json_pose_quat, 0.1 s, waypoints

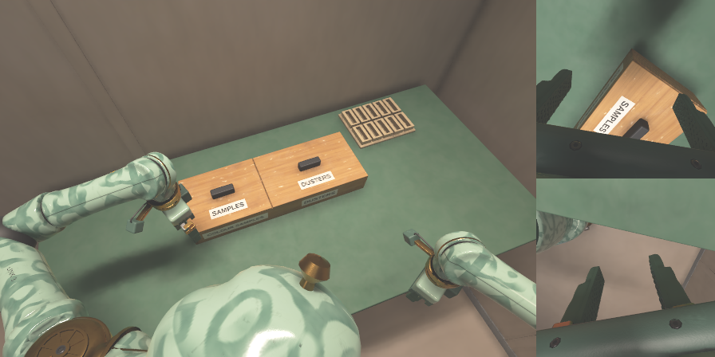R 328 -312 128, 1 -1 -100, 83 -56 1, 50. L 377 263 189, 2 0 -100, 61 79 1, 110. Base. Camera 103 -29 870, 53 13 -84, 17 -98 -4
{"right": {"position": [0.328, -0.312, 0.128], "rotation": [0.004, 0.884, 0.468, 0.002], "gripper": 0.050}, "left": {"position": [0.377, 0.263, 0.189], "rotation": [0.010, 0.325, 0.946, 0.003], "gripper": 0.110}, "base": [0.000, 0.000, 0.000]}

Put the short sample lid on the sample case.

{"left": {"position": [0.336, 0.276, 0.192], "rotation": [0.005, 0.257, 0.967, 0.004]}, "base": [0.000, 0.000, -0.001]}
